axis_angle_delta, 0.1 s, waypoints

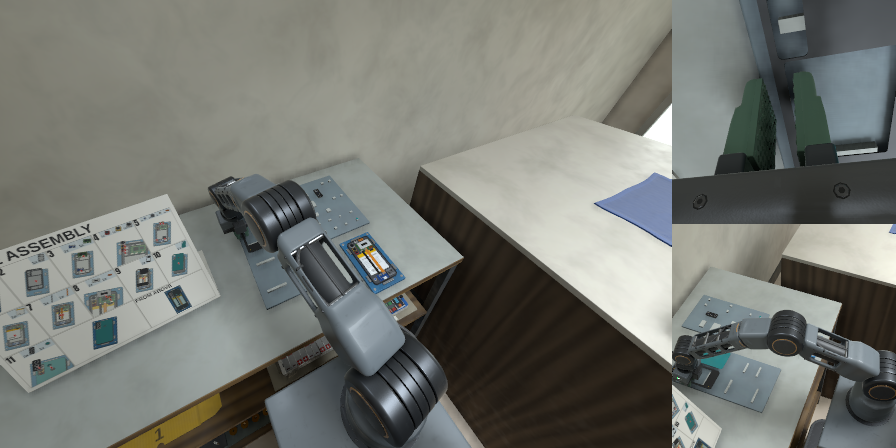R 669 112 29, 17 0 -99, -1 -100 0, 16. Base. Head -29 47. Camera 10 128 691, 60 -33 -73, -48 -87 0

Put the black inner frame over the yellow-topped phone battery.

position: -0.1 0.0 0.1; gripper: 0.7
base: 0.0 0.0 0.0
head: 0.4 0.0
